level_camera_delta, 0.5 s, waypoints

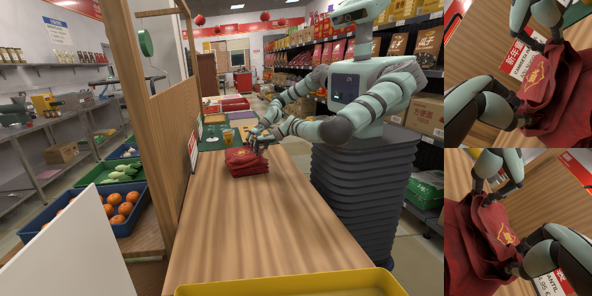R 109 410 1027, -40 91 -8, -75 -37 -55, 4, tips 11 27 105, 19 42 106, 2 44 107. L 127 411 914, -40 91 -8, 89 36 -29, 0, tips 14 -28 105, 20 -39 105, 4 -39 106. Base. Camera 1333, -4 37 93, 99 10 0

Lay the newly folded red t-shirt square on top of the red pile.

R503505501500499500496t503516495i498491496m501492496 L504505501500499500500t500485496i497507497m500505497 B500500500
